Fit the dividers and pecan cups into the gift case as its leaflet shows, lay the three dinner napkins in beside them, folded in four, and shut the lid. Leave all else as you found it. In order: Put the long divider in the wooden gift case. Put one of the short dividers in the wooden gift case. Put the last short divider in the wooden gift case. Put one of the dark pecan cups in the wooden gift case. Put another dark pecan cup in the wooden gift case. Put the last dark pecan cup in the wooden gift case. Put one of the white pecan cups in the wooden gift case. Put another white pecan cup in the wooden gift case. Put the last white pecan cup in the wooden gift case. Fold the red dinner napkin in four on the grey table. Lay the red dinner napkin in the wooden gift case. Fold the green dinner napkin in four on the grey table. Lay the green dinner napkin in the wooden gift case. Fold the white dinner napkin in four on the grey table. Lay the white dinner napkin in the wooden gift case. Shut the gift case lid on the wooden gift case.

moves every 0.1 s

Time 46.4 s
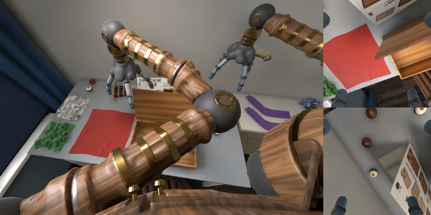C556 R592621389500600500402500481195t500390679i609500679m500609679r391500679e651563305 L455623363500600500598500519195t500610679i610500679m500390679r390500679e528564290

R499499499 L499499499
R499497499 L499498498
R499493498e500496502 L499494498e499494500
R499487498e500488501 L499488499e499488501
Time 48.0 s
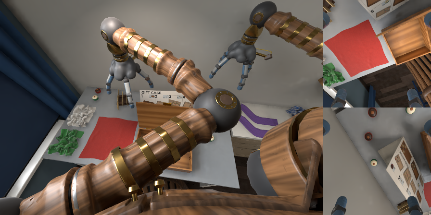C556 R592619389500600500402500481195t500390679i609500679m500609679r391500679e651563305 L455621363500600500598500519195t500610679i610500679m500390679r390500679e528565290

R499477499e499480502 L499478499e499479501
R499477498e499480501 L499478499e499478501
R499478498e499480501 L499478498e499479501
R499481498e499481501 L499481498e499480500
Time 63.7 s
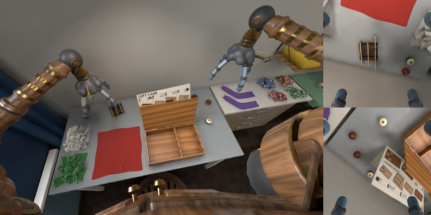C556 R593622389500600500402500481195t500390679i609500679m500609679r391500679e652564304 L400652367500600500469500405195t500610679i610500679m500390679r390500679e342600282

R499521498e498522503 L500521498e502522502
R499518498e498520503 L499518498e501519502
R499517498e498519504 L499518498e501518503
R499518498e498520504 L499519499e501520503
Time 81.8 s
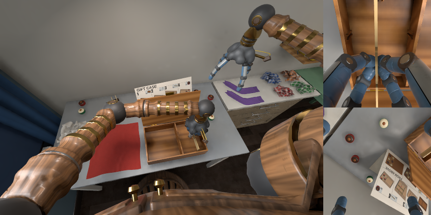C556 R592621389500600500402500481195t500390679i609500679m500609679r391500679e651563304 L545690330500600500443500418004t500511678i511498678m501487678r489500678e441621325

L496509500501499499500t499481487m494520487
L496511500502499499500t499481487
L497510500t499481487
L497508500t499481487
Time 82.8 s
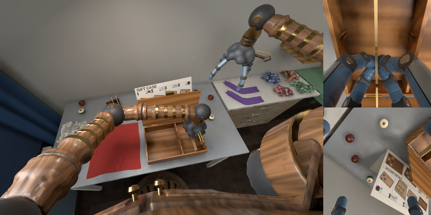C556 R592621389500600500402500481195t500390679i609500679m500609679r391500679e651563304 L544696331501600503443503418004t500511678i511498678m501487678r489500678e439624323

Lt498481487
Lt498481487
Lt498480487
L499500499499500500500t498480487r526490482
L499501499499500501500t498480487
L499503499t498481487m493520488
L499505499t498481487e504499501
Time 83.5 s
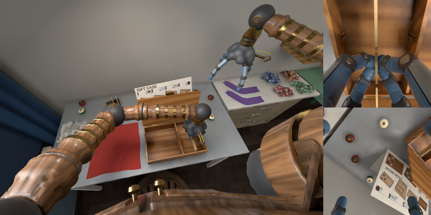C556 R592621389500600500402500481195t500390679i609500679m500609679r391500679e651563304 L544697331500600502443501418004t500511678i511498678m501487678r489500678e440624323

L499505498t498481487e503499501
L499505499t498480487
L499505499t498480487
L499505499t498480487
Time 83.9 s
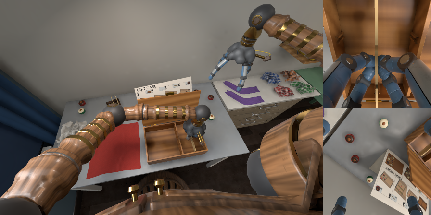C556 R592621389500600500402500481195t500390679i609500679m500609679r391500679e651563304 L544699331500600502443502418004t500511678i511498678m501487678r489500678e440624323

L500504499499500500500t498480487r525490482
L500503499t498480486
Lt498480486
L499501499t498480487
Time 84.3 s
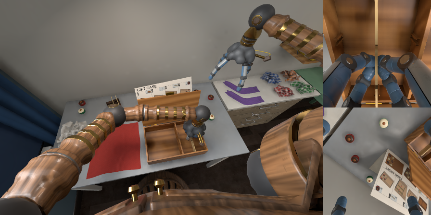C556 R592621389500600500402500481195t500390679i609500679m500609679r391500679e651563305 L544700331499600502443501418004t500511678i511498678m501487678r489500678e440625323

Lt498480487
Lt498480487
Lt498480487
L499499500498499500500t498480486
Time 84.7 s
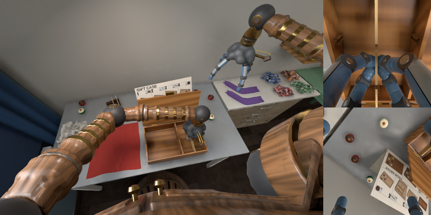C556 R592621389500600500402500481195t500390679i609500679m500609679r391500679e651563304 L544701331499600502443501418004t500511678i511498678m501487678r489500678e440625323

L499497500497500499500t498480486
L499496500496500499500t498480486
L499495500495500499500t498480486m492519488
L499495500495500499500t498480486
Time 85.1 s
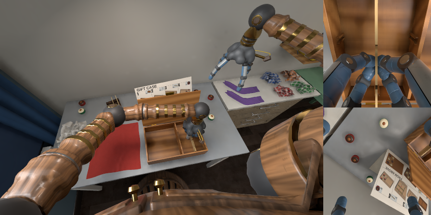C556 R592621389500600500402500481195t500390679i609500679m500609679r391500679e651563304 L544699331500600496443497418004t500510678i511498678m501487678r489500678e440625323

L499495500495500499500t498480487
L499495499495500499500t498480486i470511477
L499496499496500499500t498480486
L500500498497500499500t498481486
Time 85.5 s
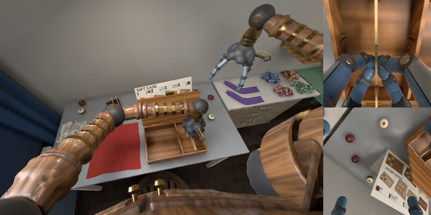C556 R592621389500600500402500481195t500390679i609500679m500609679r391500679e651563304 L544697331501600490443493418004t500510678i511498678m501487678r489500678e439625323

L500503498497500500500t498480486r524490483
L499504498t498480486
L499504499498500499500t498481486
L499504499498500499500t498481486
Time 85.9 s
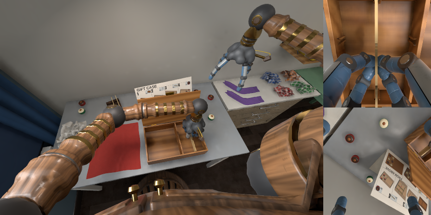C556 R592621389500600500402500481195t500390679i609500679m500609679r391500679e651563304 L544699331502599488443491418004t500510677i511498678m501487678r490500678e439625322

L499503499t498480486r524489483
Lt498480487
Lt498481487
Lt498481487
Lt498480487
L499500499498500500500t498480487
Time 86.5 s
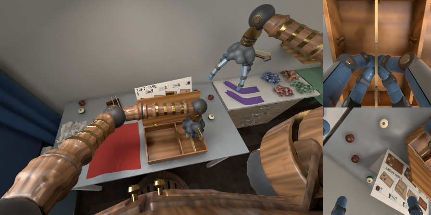C556 R592621389500600500402500481195t500390679i609500679m500609679r391500679e651563304 L544700331502599487443491418004t500510677i511498678m501487678r490500678e439626322

L499499500t498481487
L499497500497500499500t498481486
L499496500496500499500t498481487
L499495500496500499500t498481487
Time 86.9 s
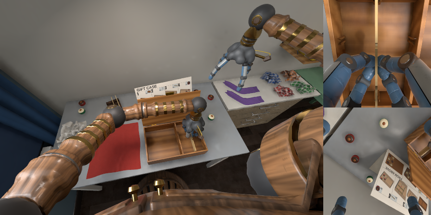C556 R592621389500600500402500481195t500390679i609500679m500609679r391500679e651563304 L544699331502599484443488419004t500510677i511498678m501487678r490500678e439626322

L499496499496500499500t498481487
L499497498496500499500t498481487e502497502
L500498497t498481487
L500499497t498481487
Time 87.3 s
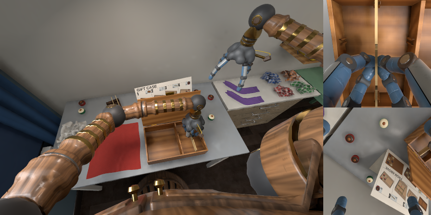C556 R592621389500600500402500481195t500390679i609500679m500609679r391500679e651563304 L544697331503598479443485419004t500510677i511498678m501487678r489500678e439625322

Lt498481487
Lt498481487r524489484
Lt498481487
Lt498481487
Lt498481487
L499500498t498481487
L499502498t498481487
L499504498t498481487
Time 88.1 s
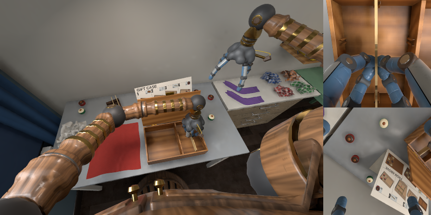C556 R592621389500600500402500481195t500390679i609500679m500609679r391500679e651563304 L544698331503598479443485419004t500510677i511497678m501486678r489499678e439625322

L499506498t498481487
L499507498t498481487i470512477m492520487
L499507498t498481487r524488483
L499507498500500500500t498481487
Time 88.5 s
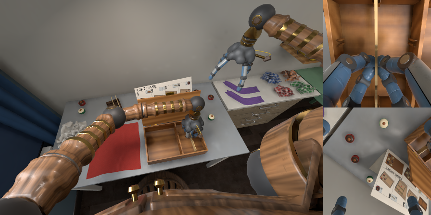C556 R592621389500600500402500481195t500390679i609500679m500609679r391500679e651563304 L543701331503598479443484419004t500510677i511497678m501486678r489499678e439626321

L499507498t498482487
L500507498t498482487
L500506498t498482488
L499505498t498482488m491521487
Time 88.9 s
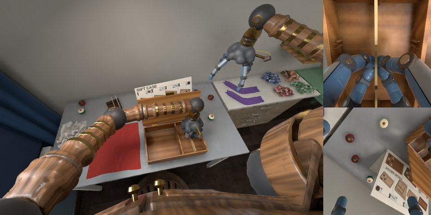C556 R592621389500600500402500481195t500390679i609500679m500609679r391500679e651563304 L543704331503598478443484419004t500510677i511497678m501486678r489499678e440628320

L499503498t498482488
L499502498t498482488
Lt498482488
Lt498482488
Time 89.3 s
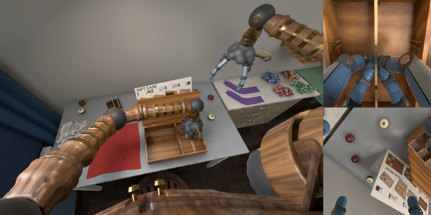C556 R592621389500600500402500481195t500390679i609500679m500609679r391500679e651563304 L543705331503598479443484419004t500510677i511497678m501486678r489499678e440628320

Lt498482488
Lt498482488
L500500499t498482488
L500501499t498482488
L499503498t498482488
L499504498t498482488
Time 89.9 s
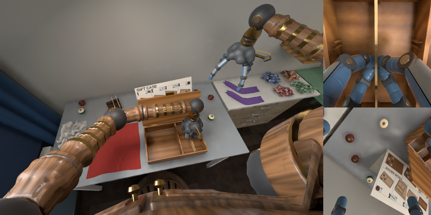C556 R592621389500600500402500481195t500390679i609500679m500609679r391500679e651563304 L544706331503598479443484419004t500510677i511497678m501486678r489499678e440628320

L499505498t498482488
L499505499t498482488
L499504499t498482488
L499504499t498482488
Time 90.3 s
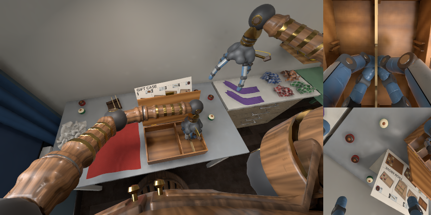C556 R592621389500600500402500481195t500390679i609500679m500609679r391500679e651563304 L543708331503598479443484419004t500510677i511497678m501486678r489499678e440629319

L499505499t498482488
Lt498482488
L499506499t498482488
Lt498482488i470512478
Lt500483489i472503481m499526482r526501481
hold
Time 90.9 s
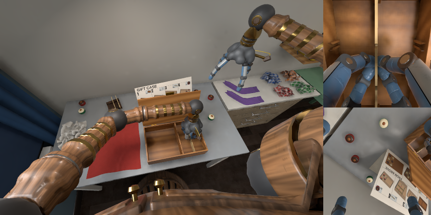C556 R592621389500600500402500481195t500390679i609500679m500609679r391500679e651563305 L544708331503598479443485419003t500510677i511497678m501487677r490500677e440629320

hold
L499504498
L499503498m498525483r526499482
L499501498
L499500498e502497502
L499498498
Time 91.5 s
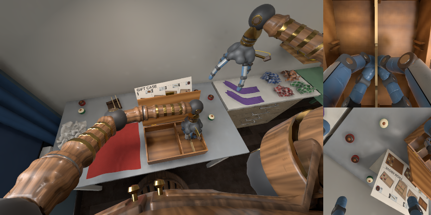C556 R592621389500600500402500481195t500390679i609500679m500609679r391500679e651563304 L543708331503598479443484419004t500510677i511497678m501487677r490500677e440629320

L499496499
L499496499
L499496499
hold
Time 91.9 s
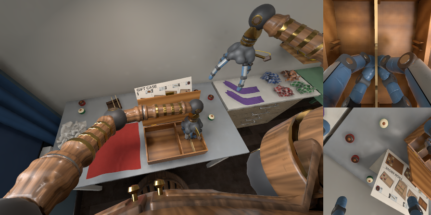C556 R592621389500600500402500481195t500390679i609500679m500609679r391500679e651563304 L543707331503598479443484419004t500510677i511497678m501487677r490500677e440628320

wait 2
L500500499t500482488i471504480r526498482
L500501499
L499503498
L499504498
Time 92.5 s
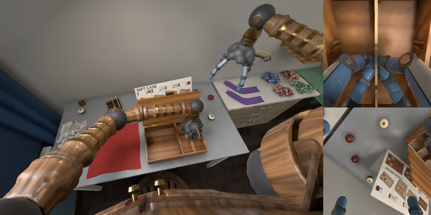C556 R592621389500600500402500481195t500390679i609500679m500609679r391500679e651563304 L543707331503598479443484419004t500510677i511497678m501487677r490500677e440629320

L499504498
L499504499
L499506499
L499508499
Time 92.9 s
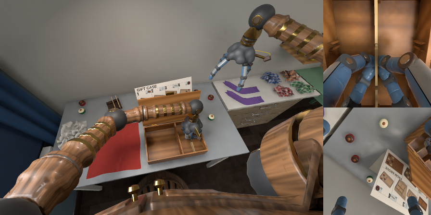C556 R592621389500600500402500481195t500390679i609500679m500609679r391500679e651563305 L544708331503598479443484419003t500510677i511497678m501487677r490500677e440629320

L499509499
L499510498i472502481r526499482
hold
L499509498
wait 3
L499507498
L499506498
L499504498
